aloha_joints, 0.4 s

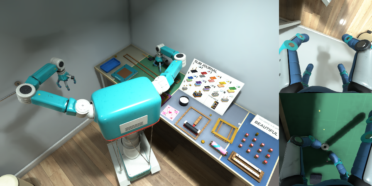R joints 63 74 -69 72 93 -78 -62, 507 -515 10, 0 0 -100, 30 95 0, 28, tips 0 -21 111, 96 0 108, 0 20 111, -94 0 111. L joints 112 87 -96 114 -67 86 -134, 404 344 208, -1 0 -100, -100 0 1, 93, tips 0 53 123, 53 0 124, 0 -53 123, -54 0 123. Torso joints 369. Base. Camera -639 176 1194, 58 -24 -77, -39 -92 -1
[1.954, 1.522, -1.680, 1.991, -1.172, 1.499, -2.345, 0.74, 0.000, 0.053, 0.123, 0.053, 0.000, 0.124, 0.000, -0.053, 0.123, -0.054, 0.000, 0.123, 1.103, 1.299, -1.201, 1.260, 1.629, -1.354, -1.080, 0.22, 0.000, -0.021, 0.111, 0.096, 0.000, 0.108, 0.000, 0.020, 0.111, -0.094, 0.000, 0.111, 0.369, 0.000, 0.000, 0.000]

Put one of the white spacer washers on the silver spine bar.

[1.954, 1.523, -1.680, 1.991, -1.172, 1.499, -2.345, 0.74, 0.000, 0.054, 0.123, 0.054, 0.000, 0.124, 0.000, -0.053, 0.123, -0.054, 0.000, 0.123, 1.086, 1.288, -1.203, 1.252, 1.622, -1.334, -1.082, 0.22, 0.000, -0.021, 0.111, 0.097, 0.000, 0.108, 0.000, 0.020, 0.112, -0.097, 0.000, 0.107, 0.369, 0.000, 0.000, 0.000]
